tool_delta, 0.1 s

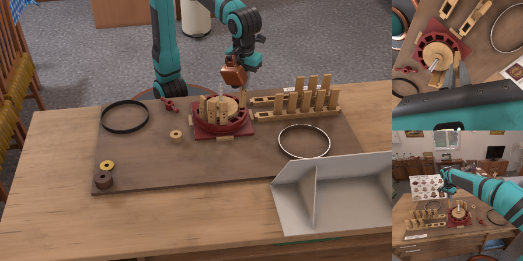R 118 849 1188, 1 100 0, 84 0 -54, 11. Camera 1049, -3 66 75, 100 4 0

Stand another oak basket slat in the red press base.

R472490519500499535489
